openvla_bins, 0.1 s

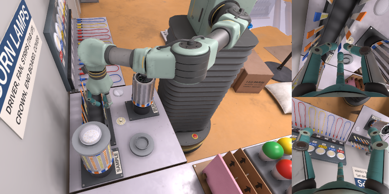R -160 -493 702, -7 66 75, 9 75 -65, 142, tips 0 -82 147, 71 41 147, -71 41 147. L -173 22 689, -7 66 75, 25 -71 65, 20, tips 0 18 147, 16 -9 147, -16 -9 146. Base. Camera 1449, 7 -66 -75

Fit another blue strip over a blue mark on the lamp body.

128 128 128 128 128 128 255 128 128 128 128 128 128 128 128 128 128 128 128 128 128 128 26 128 126 128 126 129 128 130 129 128 128 128 128
